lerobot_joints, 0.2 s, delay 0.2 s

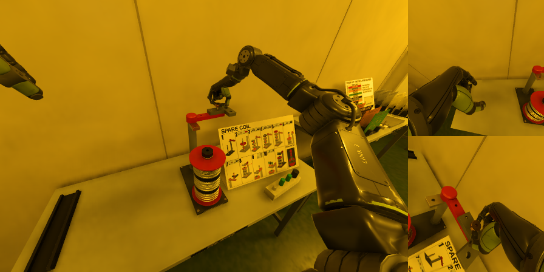R joints 111 45 -89 57 105 -76 -17, 615 -329 355, 0 0 -100, 87 50 0, 11, tips 17 28 106, 18 64 108, 6 45 63, -10 43 56, -22 42 51. L joints 147 36 -80 103 102 -104 101, 360 100 549, 22 -30 -93, -90 -42 -8, 29, tips 15 -16 125, 15 -77 125, 6 -43 74, -10 -41 66, -21 -39 60. Torso joints 340. Base. Head -23 34. Camera 103 -36 587, 76 -33 -56, -40 -92 0
{"right_j1.pos": 111.2, "right_j2.pos": 45.5, "right_j3.pos": -89.1, "right_j4.pos": 57.0, "right_j5.pos": 104.7, "right_j6.pos": -76.1, "right_j7.pos": -17.0, "right_grip.pos": 11, "right_thumb_x.pos": 17.1, "right_thumb_y.pos": 28.4, "right_thumb_z.pos": 106.4, "right_index_x.pos": 17.6, "right_index_y.pos": 64.3, "right_index_z.pos": 107.7, "right_middle_x.pos": 6.4, "right_middle_y.pos": 44.6, "right_middle_z.pos": 62.8, "right_ring_x.pos": -9.7, "right_ring_y.pos": 42.6, "right_ring_z.pos": 56.0, "right_little_x.pos": -21.6, "right_little_y.pos": 41.6, "right_little_z.pos": 51.2, "left_j1.pos": 146.7, "left_j2.pos": 35.9, "left_j3.pos": -80.4, "left_j4.pos": 103.4, "left_j5.pos": 101.9, "left_j6.pos": -103.7, "left_j7.pos": 101.0, "left_grip.pos": 30, "left_thumb_x.pos": 15.3, "left_thumb_y.pos": -16.2, "left_thumb_z.pos": 124.7, "left_index_x.pos": 14.9, "left_index_y.pos": -77.4, "left_index_z.pos": 125.4, "left_middle_x.pos": 6.3, "left_middle_y.pos": -43.2, "left_middle_z.pos": 74.2, "left_ring_x.pos": -9.7, "left_ring_y.pos": -40.8, "left_ring_z.pos": 66.3, "left_little_x.pos": -21.4, "left_little_y.pos": -39.3, "left_little_z.pos": 59.7, "t1.pos": 339.5, "forward.pos": 0.0, "left.pos": 0.0, "turn_left.pos": 0.0, "pan.pos": -23.4, "tilt.pos": 33.7}

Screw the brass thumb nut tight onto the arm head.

{"right_j1.pos": 111.0, "right_j2.pos": 45.4, "right_j3.pos": -88.7, "right_j4.pos": 56.7, "right_j5.pos": 104.5, "right_j6.pos": -76.2, "right_j7.pos": -17.2, "right_grip.pos": 0, "right_thumb_x.pos": 16.9, "right_thumb_y.pos": 35.2, "right_thumb_z.pos": 102.6, "right_index_x.pos": 18.6, "right_index_y.pos": 56.9, "right_index_z.pos": 105.3, "right_middle_x.pos": 6.5, "right_middle_y.pos": 44.6, "right_middle_z.pos": 62.7, "right_ring_x.pos": -9.9, "right_ring_y.pos": 42.1, "right_ring_z.pos": 56.3, "right_little_x.pos": -21.1, "right_little_y.pos": 41.2, "right_little_z.pos": 51.2, "left_j1.pos": 146.6, "left_j2.pos": 35.8, "left_j3.pos": -80.5, "left_j4.pos": 103.4, "left_j5.pos": 101.9, "left_j6.pos": -103.6, "left_j7.pos": 100.9, "left_grip.pos": 30, "left_thumb_x.pos": 15.4, "left_thumb_y.pos": -16.0, "left_thumb_z.pos": 124.7, "left_index_x.pos": 14.9, "left_index_y.pos": -77.5, "left_index_z.pos": 125.4, "left_middle_x.pos": 6.3, "left_middle_y.pos": -43.2, "left_middle_z.pos": 74.3, "left_ring_x.pos": -9.8, "left_ring_y.pos": -40.8, "left_ring_z.pos": 66.5, "left_little_x.pos": -20.9, "left_little_y.pos": -39.4, "left_little_z.pos": 58.9, "t1.pos": 339.4, "forward.pos": -0.2, "left.pos": 0.2, "turn_left.pos": 0.0, "pan.pos": -23.4, "tilt.pos": 33.7}
